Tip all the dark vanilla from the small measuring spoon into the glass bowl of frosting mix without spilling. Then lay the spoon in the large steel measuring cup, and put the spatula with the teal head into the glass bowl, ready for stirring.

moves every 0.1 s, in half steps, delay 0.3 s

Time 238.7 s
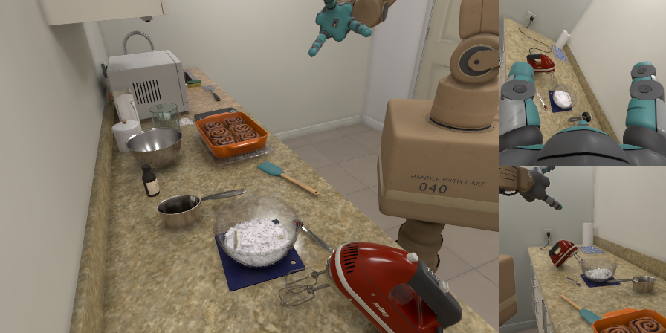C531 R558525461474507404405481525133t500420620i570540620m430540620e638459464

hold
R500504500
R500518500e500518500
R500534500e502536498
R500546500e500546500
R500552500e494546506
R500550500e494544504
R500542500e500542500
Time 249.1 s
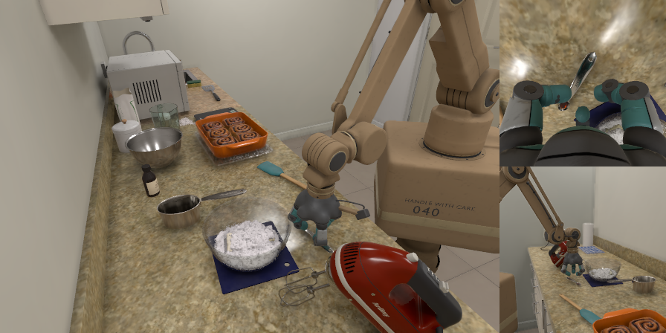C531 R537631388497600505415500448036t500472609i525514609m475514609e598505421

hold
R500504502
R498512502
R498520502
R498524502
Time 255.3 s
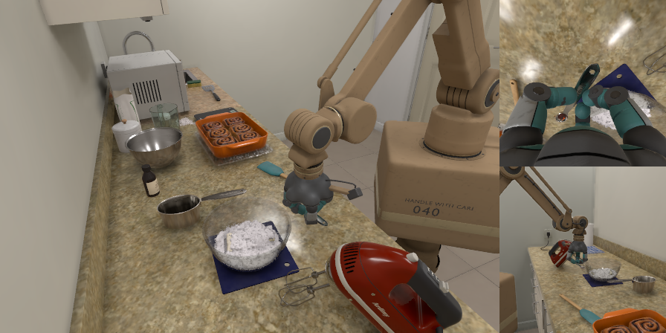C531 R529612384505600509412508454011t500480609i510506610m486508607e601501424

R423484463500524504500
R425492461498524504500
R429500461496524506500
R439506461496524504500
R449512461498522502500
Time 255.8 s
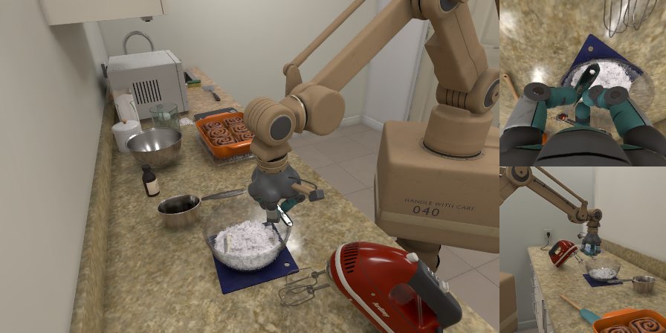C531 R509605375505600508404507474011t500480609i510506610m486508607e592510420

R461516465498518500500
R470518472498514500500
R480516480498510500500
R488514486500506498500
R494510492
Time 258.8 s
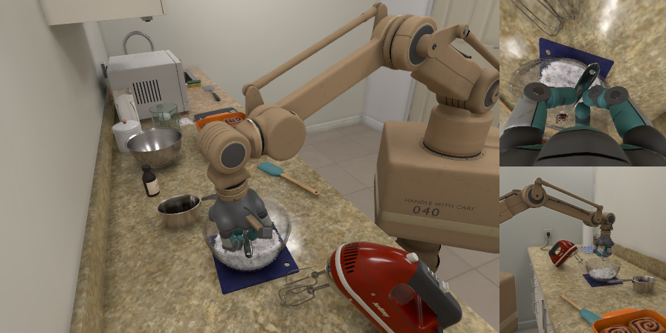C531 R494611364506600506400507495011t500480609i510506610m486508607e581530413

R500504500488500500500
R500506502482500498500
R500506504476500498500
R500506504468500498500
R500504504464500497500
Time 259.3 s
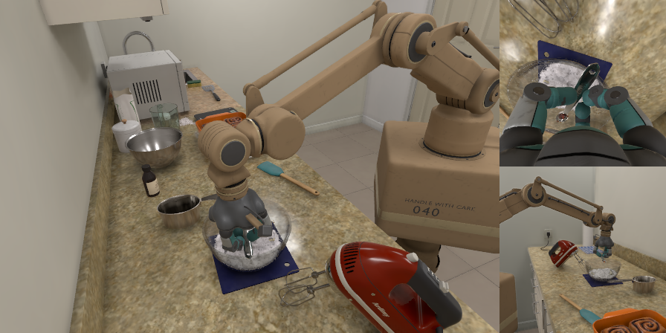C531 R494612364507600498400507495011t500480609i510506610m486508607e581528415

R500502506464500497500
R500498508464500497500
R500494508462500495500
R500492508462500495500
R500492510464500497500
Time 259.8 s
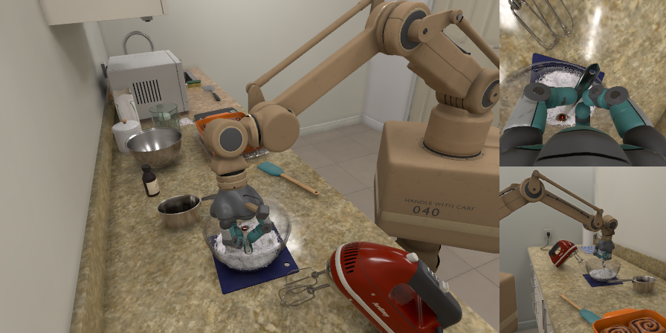C531 R494613365509594468400507493011t500480609i510506610m486508607e581523423

R500490512464500497500
R500488512462500497500
R498486512462500495500
R498486514464500495500
R500486514464500497500
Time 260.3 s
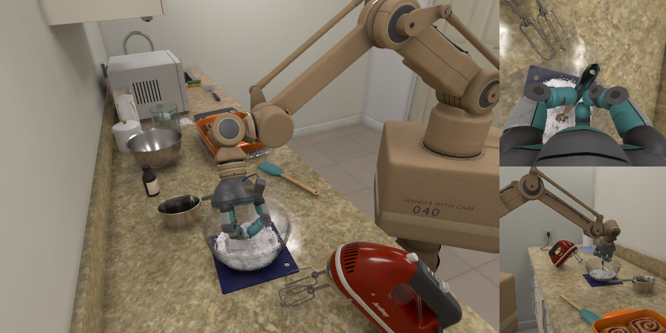C531 R494611367511577437401506490011t500480609i510506610m486508607e578522430

R500486516462500497500
R500486518462500497500
R498488518464500495500
R500486518464498495500
R500486518464498497500
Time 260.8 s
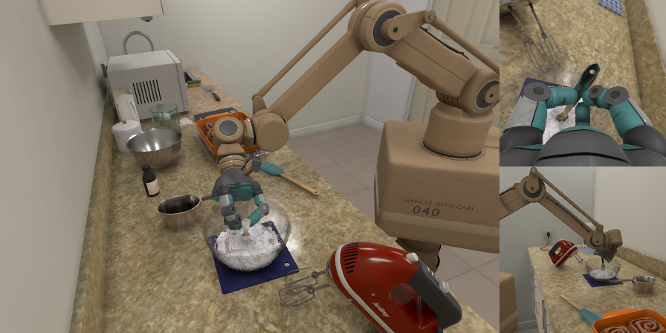C531 R494607371512551415401505489011t500480609i510506610m486508607e575525437

R498488520464500497500
R498488522464500497500
R500488522466500497500
R500490516474500498500
R500492510482500498500
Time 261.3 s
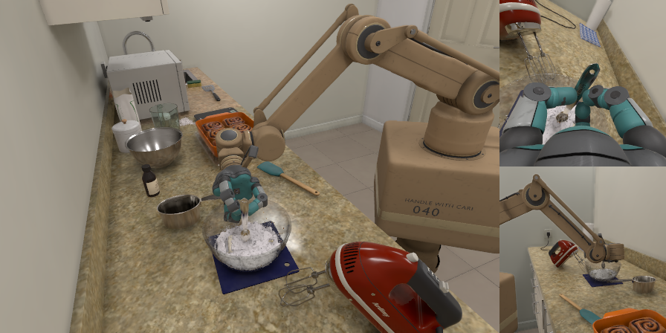C531 R493603376513520403401503487011t500480609i510506610m486508607e570533442

R500496504490500500500
hold
hold
hold
hold
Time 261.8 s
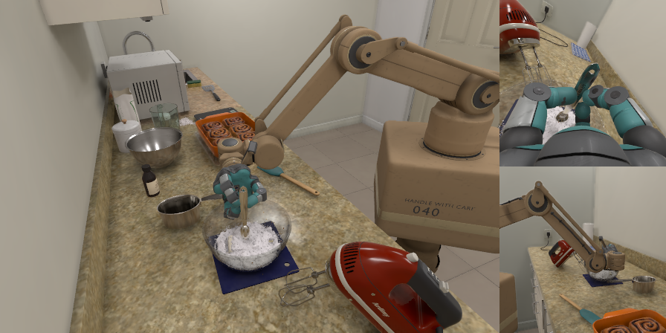C531 R493601379513505401401502487011t500480609i510506610m486508607e568537443

hold
R494494504504500498500
R486490508510502496500
R476480514516504494500
R466474519522506492500
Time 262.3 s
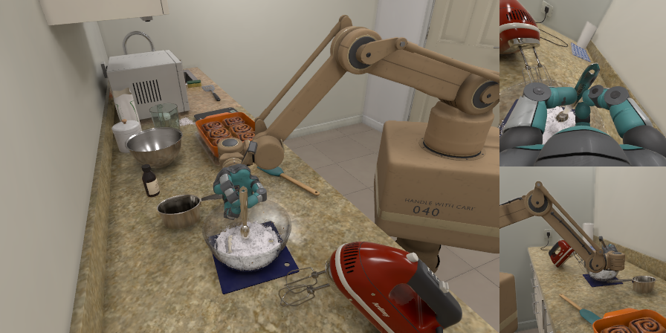C531 R493601379513506401401503487011t500480609i510506610m486508607e568537443

R454468525530510488500
R446464529536512487500
R439470533536516489500
R435478535536518489500
R433490537536522491500
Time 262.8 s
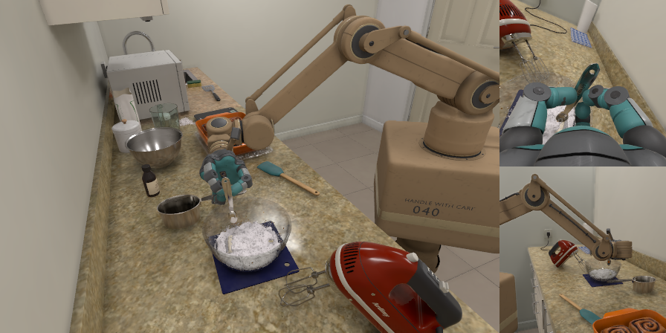C531 R482594385509528405401514495011t500480609i510506610m486508607e570530446

R433502537536524495500
R433514535534524497500
R431526535532526498500
R433538535530526500500
R440544531526526502500
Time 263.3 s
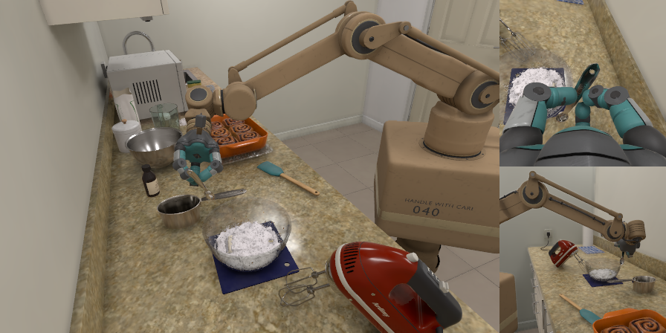C531 R464593395495558419404520520011t500480609i510506610m486508607e570531447

R448546525522524502500
R456542519518522502500
R468536512514518502500
R480526508508512504500
R488518504504508502500
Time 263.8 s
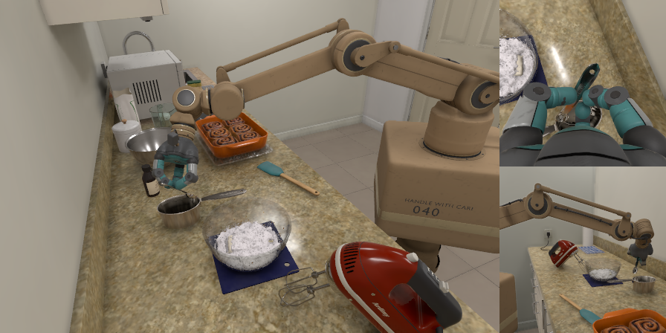C531 R449604403479574436411513544011t500480609i510506610m486508607e566541447

R492512504504506502500
hold
hold
hold
R500500500
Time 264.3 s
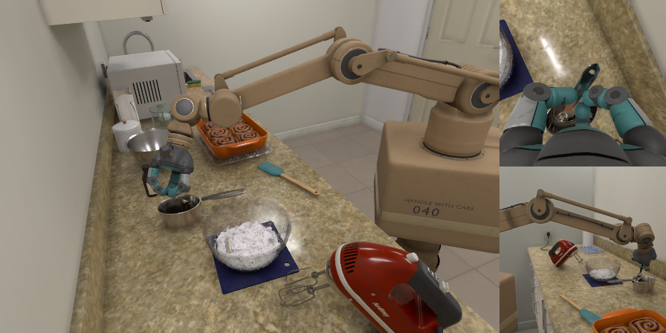C531 R445609404473577442414509551011t500480609i510506610m486508607e565544446

hold
R502506502
R504514504
R504526506
R504536506
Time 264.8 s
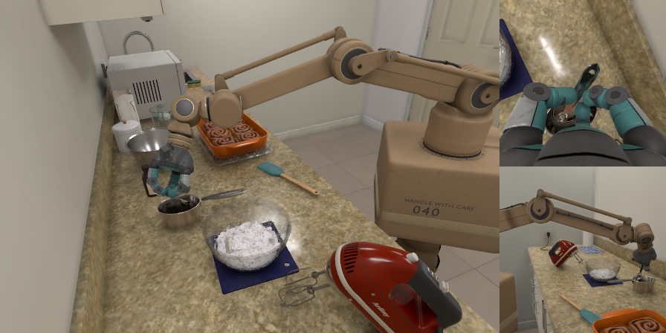C531 R445609404473577442414509551011t500480609i510506610m486508607e565544446

R504538504
R504538504
R502532502
R502524502
R502516500
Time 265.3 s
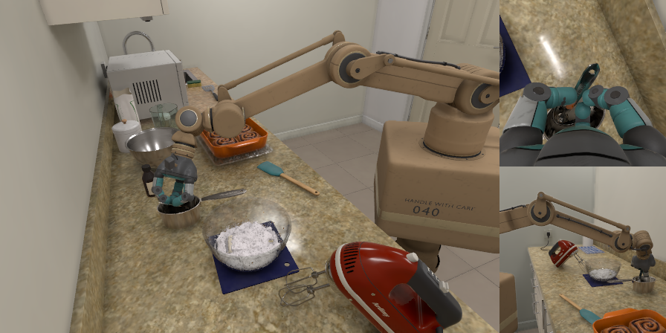C531 R446619406473577442414509551011t500480609i510506610m486508607e564547446

R500510500
R500504500
hold
hold
Ri497498496
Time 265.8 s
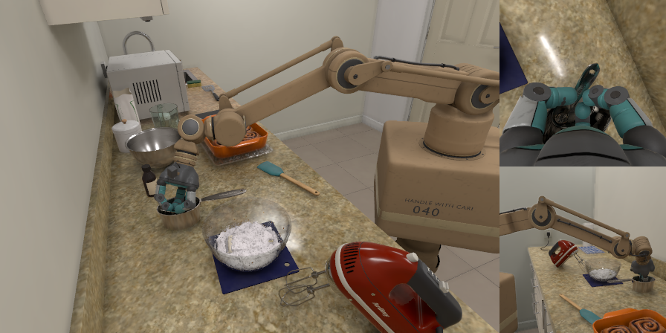C531 R446623406473577442414509551011t500480609i510506610m486508607e564550446

Rt500501499i502501498m498501501
Rt500499500i507504500m497502502
Ri508505500
Rt500499501i508505500m497502502
hold
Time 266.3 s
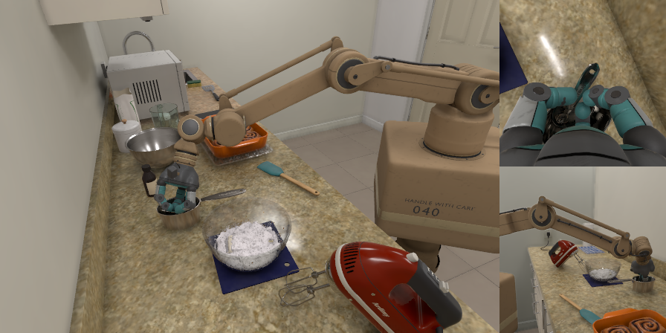C531 R446623406473577442414509551014t500480609i512507609m485509608e564550446

Ri503502500
Ri501500500
hold
hold
R504490498506498502500t500498500i501501500m498501500
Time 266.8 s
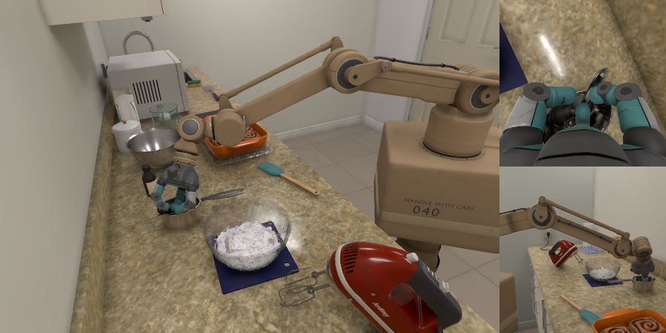C531 R446623406473577442414509551022t500479610i519511609m482510609e564550446

R508480498514494506500t500494500i504503500m495503500
R520468502526490510500t500491500i507504500m492505500
R532460508534486515500t500490500i508505500m491505500
R550460519538480517500
R566466531540476515500
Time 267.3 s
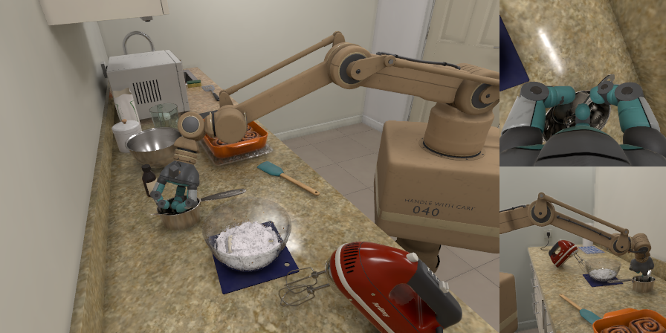C531 R448619406472581449412500548030t500474610i522512609m478512609e566543445

R577478545538476515500t500499500
R583488553534474513500
R587498559532472508500
R587506563528472506500
R589512565524472504500
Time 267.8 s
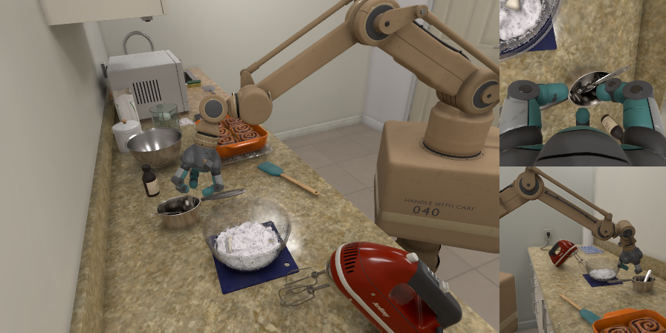C531 R466612415468591472406474523044t500468610i528516609m472516609e578517444

R589516567522474502500
R587522569522474498500
R585526569520472496500
R585528569516470492500
R585528567514470490500
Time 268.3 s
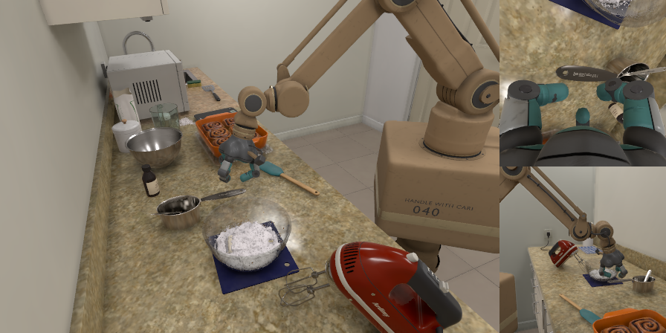C531 R490616433469594485406468492044t500468610i528516609m472516609e590504448

R583530567512470488500
R581532563512470486500
R573532557510470484500
R563530549506470484500
R547526537504472484500
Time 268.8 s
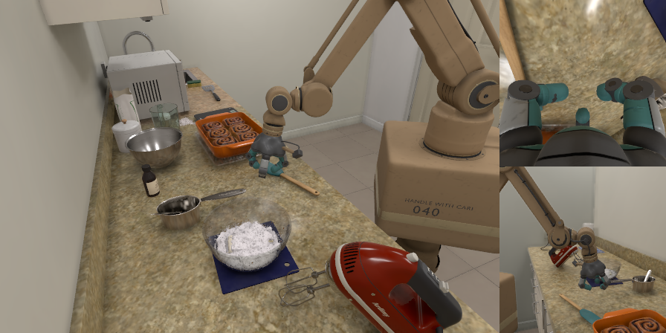C531 R513624450480598490410478462044t500468610i528516609m472516609e594500455

R534524527502474484500
R522520516502480486500
R510514508502486490500
R504506502
R500502500500498498500
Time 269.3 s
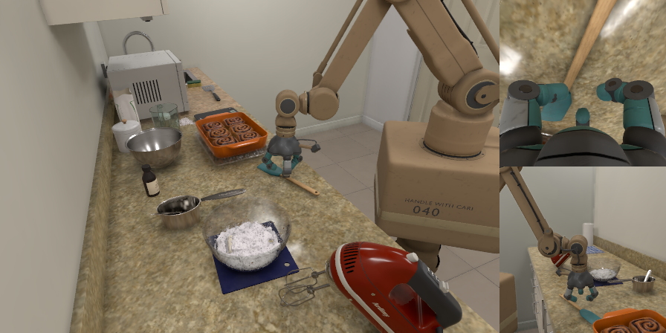C531 R525630459495599491420491441044t500468610i528516609m472516609e592502459

R500500500
hold
R500500500
R500504500
R500510500
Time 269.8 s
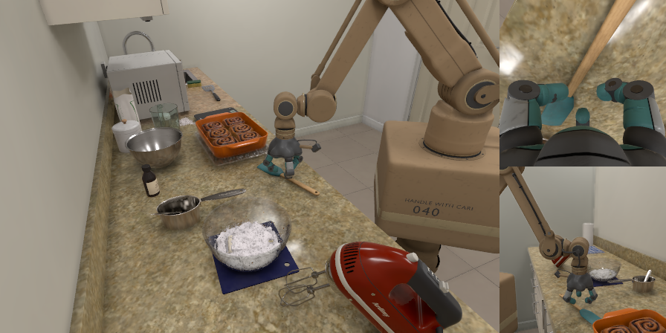C531 R526631460498600491422493438044t500468610i528516609m472516609e591503459

R502520500
R502526500
R500524500
R500520500
R502514500
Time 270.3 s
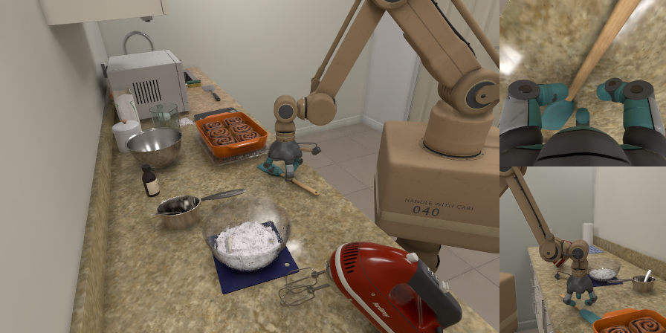C531 R526635460498600491422493438044t500468610i528516609m472516609e588505459

R500508500
hold
hold
R500504498t500501500i499499500m501499500
Rt500504500i496498500m504498500
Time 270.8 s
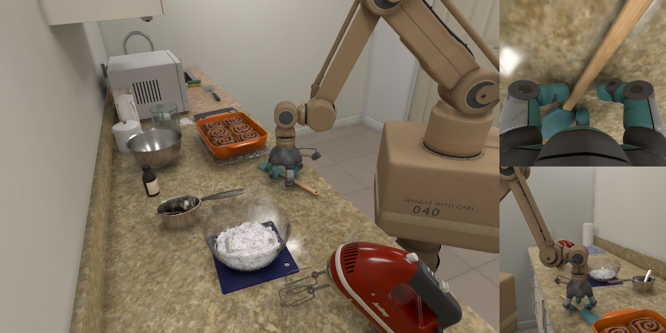C531 R526639460498600491422493438044t500468609i528516609m472516609e586508459

Rt500504501
Rt500504501i496498500m504498500
R498502500t500504501i496498500m504498500
Rt500504501i496498500m504498500
Rt500504501i496498500m504497500
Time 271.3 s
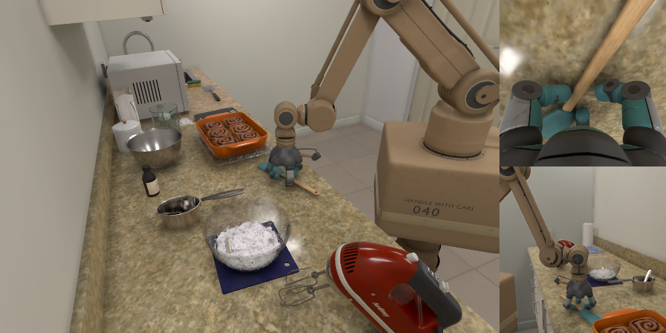C531 R526639459498600492422493438036t500473609i525514609m475515610e586508459

Rt500504501i496498500m504497500
Rt500504501i495497501m505497500
Rt500499501i494497502m505497502
Rt500498500i493496501m506497502
Ri493496500m506496501
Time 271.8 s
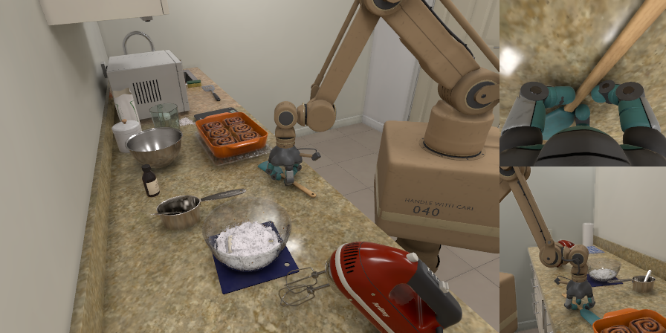C531 R526639460498600492422493438025t500478609i521512611m480512610e586508459

Ri494496499
Rm500500499
Ri495497498
hold
hold
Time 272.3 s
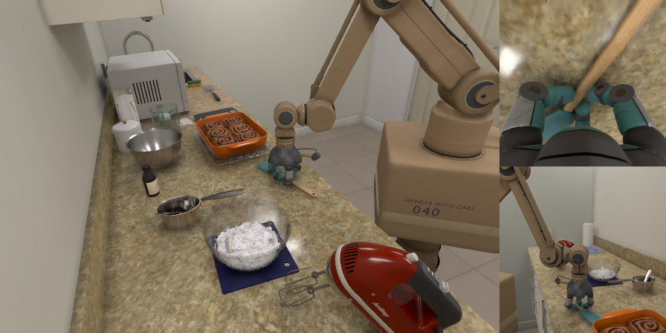C531 R526639459498600491422493438019t500476609i516509613m485508612e586508459

hold
hold
Ri496497497
hold
hold
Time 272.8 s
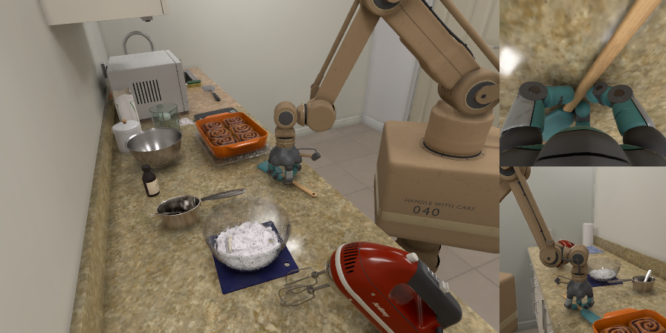C531 R526639459498600491422493438019t500476609i515509613m484509611e586508459

hold
R500504502504500496500i498499498
R500502502506500494500t500502498i495497496m504498497
hold
R500502500502500498500
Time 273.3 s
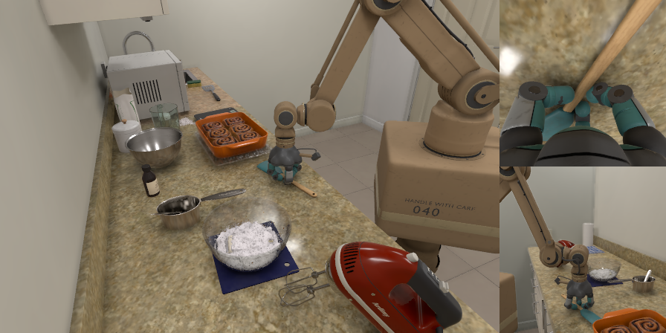C531 R526639459499600492422494438019t500476609i515508613m484509611e585508459

hold
hold
hold
R500498500500502500500
R496494498498504500500
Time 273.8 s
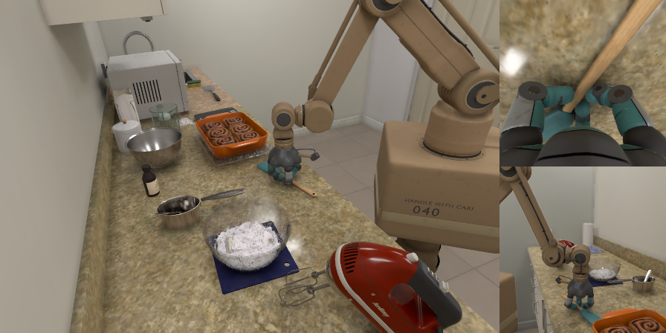C531 R526639459501600494422497438017t500476609i514508612m486508609e585508458

R494490494498508502500
R492484488498512502500
R488476478494516502500t500503499m502499498
R482466470492520502500t500504498i496498496m503498497
R479456456490526504500
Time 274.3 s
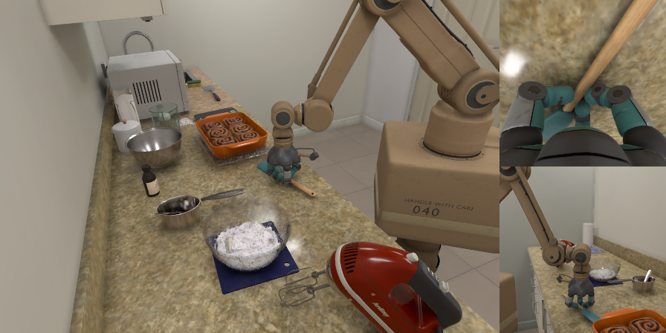C531 R524637458500600493418496443015t500476608i513507611m487508609e586507458

R477448442488530504500t500505497i495497495m505497496
R475444432488530502500i494496494
R473444428488530502500
R471446424488530504500
R471448422490530504500
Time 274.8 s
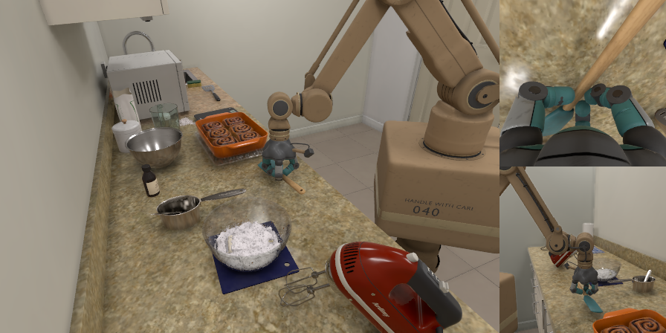C531 R518625445495599484407490465014t500477608i512507611m487508610e592501454

R469450420492528502500
R467452417492528502500
R467454417492528502500
R467456417494528502500
R463458417496528502500
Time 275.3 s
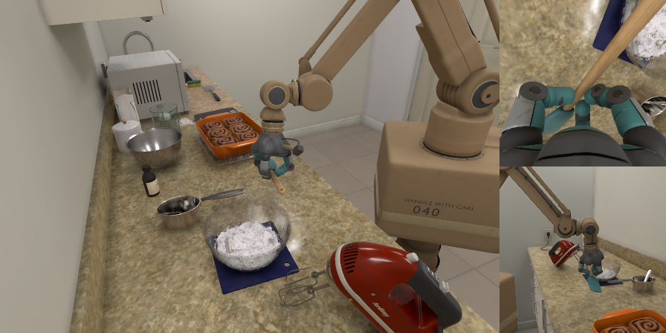C531 R510611423488597478401487492014t500477608i512507611m487507610e598497447

R461462417496528502500
R461464417494530502500
R459466415492532502500
R457470415492532502500
R457478415490532502500
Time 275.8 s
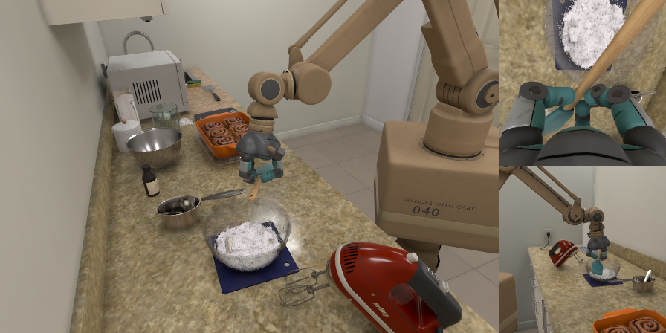C531 R500600401482596478403486520014t500477608i512507611m487507610e599498439

R457490417486534504500
R457502421482534504500
R461516431478532506500
R465530441478528508500
R475532458480520508500
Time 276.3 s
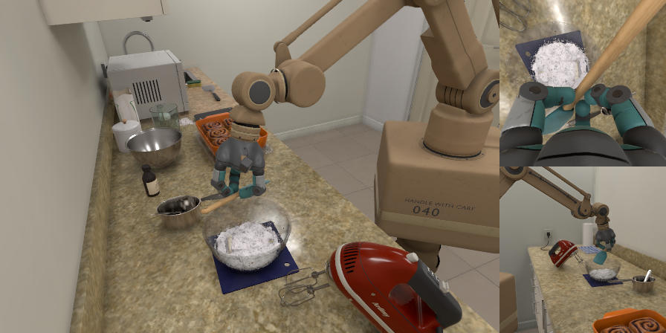C531 R488596378473593474414489550014t500477608i512507611m487507610e594504430

R482528474484514506500
R488522486490508504500
R494514492494504502500
R498508496
hold
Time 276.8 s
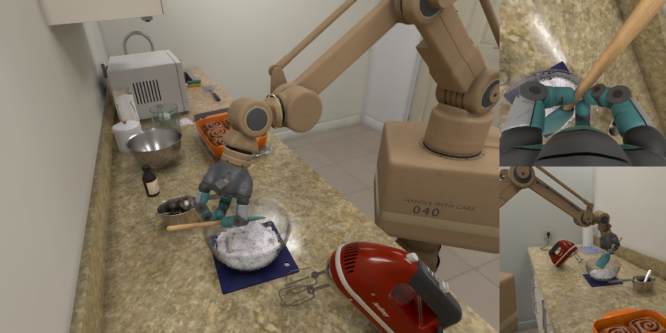C531 R481603368463587466425494566014t500477608i512507611m487507610e589511426

hold
Rt500503499i496498496m503498497
Rt500501500i498499498m501499499
R502504502
R502510504504502500500
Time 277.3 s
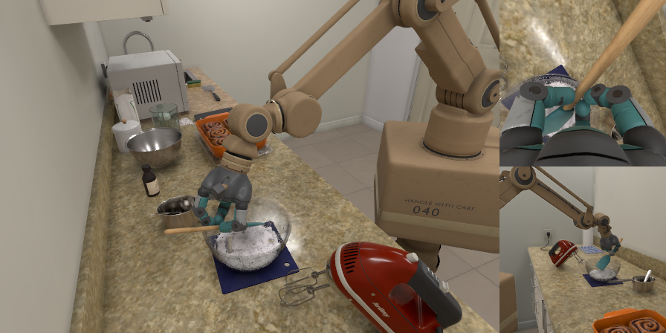C531 R481604367463586465425494566014t500477608i512507611m487507610e588511425

R504516504510504500500
R506522504516506500500
R508526506520506498500
R506526508522506498500
R506524506516506500500
